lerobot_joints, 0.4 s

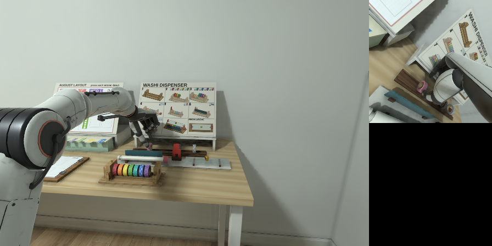R joints -8 24 71 -37 43 2, 839 46 853, 24 -25 -94, 97 8 23, 30, tips 21 31 177, 22 102 179, 9 62 105, -14 57 94, -30 55 84. Torso joints 171. Base. Camera -17 -298 1169, 95 18 -25, 18 -98 -1
{"j1.pos": -7.7, "j2.pos": 24.0, "j3.pos": 70.7, "j4.pos": -36.5, "j5.pos": 43.2, "j6.pos": 2.0, "grip.pos": 22, "thumb_x.pos": 21.3, "thumb_y.pos": 30.8, "thumb_z.pos": 176.7, "index_x.pos": 21.9, "index_y.pos": 101.7, "index_z.pos": 178.6, "middle_x.pos": 8.8, "middle_y.pos": 61.8, "middle_z.pos": 105.0, "ring_x.pos": -14.5, "ring_y.pos": 57.4, "ring_z.pos": 94.3, "little_x.pos": -30.4, "little_y.pos": 55.5, "little_z.pos": 84.4, "t1.pos": 170.9, "forward.pos": 0.0, "left.pos": 0.0, "turn_left.pos": 0.0}

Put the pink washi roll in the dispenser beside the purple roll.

{"j1.pos": -8.0, "j2.pos": 24.0, "j3.pos": 75.1, "j4.pos": -39.7, "j5.pos": 38.8, "j6.pos": 8.3, "grip.pos": 21, "thumb_x.pos": 21.5, "thumb_y.pos": 30.9, "thumb_z.pos": 176.8, "index_x.pos": 21.8, "index_y.pos": 101.4, "index_z.pos": 178.5, "middle_x.pos": 8.6, "middle_y.pos": 62.3, "middle_z.pos": 104.7, "ring_x.pos": -14.5, "ring_y.pos": 57.5, "ring_z.pos": 94.3, "little_x.pos": -30.0, "little_y.pos": 55.4, "little_z.pos": 84.4, "t1.pos": 170.9, "forward.pos": 0.2, "left.pos": 0.1, "turn_left.pos": 0.0}
